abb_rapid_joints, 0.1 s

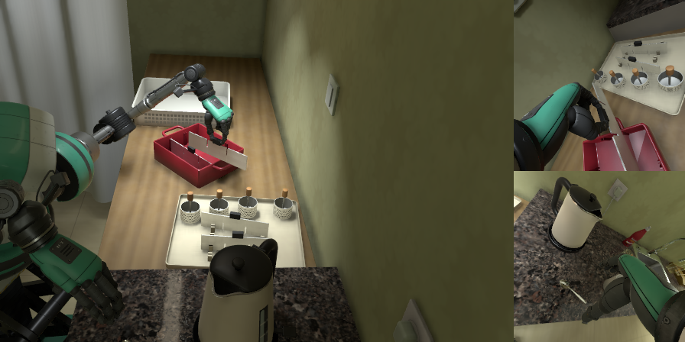R joints 136 59 -67 105 -91 105 -135, 500 -238 310, 0 0 -100, 100 0 0, 96, tips 15 -12 123, 21 106 124, 4 106 125, -13 107 122, -28 104 102. L joints -9 81 68 90 96 -95 -22, 447 547 188, 1 0 -100, -96 29 -1, 14, tips 15 -27 124, 15 -67 125, 6 -45 63, -10 -43 56, -22 -42 50. Torso joints 104. Base. Camera 880 -678 960, -19 80 -56, 96 28 8
T_ROB_R: MoveAbsJ [136.2,58.7,-67.2,105.1,-91.2,105.5,-134.8], vmax, fine, tool0;
T_ROB_R: g_MoveTo 96.0;
T_ROB_R: Set_thumb [14.9,-12.0,123.1];
T_ROB_R: Set_index [21.1,105.7,124.2];
T_ROB_R: Set_middle [3.9,106.3,125.3];
T_ROB_R: Set_ring [-12.5,106.7,121.6];
T_ROB_R: Set_little [-28.2,104.4,102.2];
T_ROB_L: MoveAbsJ [-8.8,80.8,68.0,90.1,95.9,-94.9,-21.5], vmax, fine, tool0;
T_ROB_L: g_MoveTo 13.8;
T_ROB_L: Set_thumb [15.5,-27.5,123.9];
T_ROB_L: Set_index [14.6,-67.3,125.3];
T_ROB_L: Set_middle [6.5,-45.1,62.9];
T_ROB_L: Set_ring [-10.1,-43.5,55.7];
T_ROB_L: Set_little [-22.0,-41.8,50.5];
Set_torso [104.3];
Set_base [0.0,0.0,0.0];

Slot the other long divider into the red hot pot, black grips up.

T_ROB_R: MoveAbsJ [136.2,58.8,-67.2,105.2,-91.2,105.5,-134.8], vmax, fine, tool0;
T_ROB_L: MoveAbsJ [-10.0,80.6,72.8,80.5,96.7,-101.2,-34.9], vmax, fine, tool0;
T_ROB_L: g_MoveTo 0.0;
T_ROB_L: Set_thumb [19.8,-67.5,104.9];
T_ROB_L: Set_index [24.0,-24.4,102.4];
T_ROB_L: Set_middle [6.5,-44.5,62.6];
T_ROB_L: Set_ring [-10.3,-43.7,55.6];
T_ROB_L: Set_little [-21.2,-41.0,51.2];
Set_base [0.1,0.0,0.0];
